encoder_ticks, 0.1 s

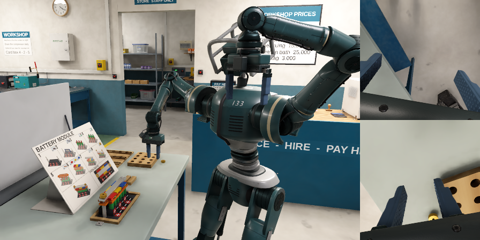R joints 34 113 -67 139 -100 56 3, 216 -403 90, 0 0 -100, 51 -86 0, 42. L joints -8 138 44 99 -36 104 -141, 330 255 494, 0 0 -100, 0 100 0, 110. Torso joints 455. Base. Camera 953 729 610, -61 -76 -23, -78 63 1
2439,3331,1283,3624,905,2682,2081,42,1956,3619,2543,3173,1634,3227,442,110,455,0,0,2048

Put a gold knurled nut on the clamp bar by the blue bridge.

2408,3428,1198,3628,899,2562,1787,42,1956,3619,2544,3173,1634,3227,442,110,455,0,0,2048
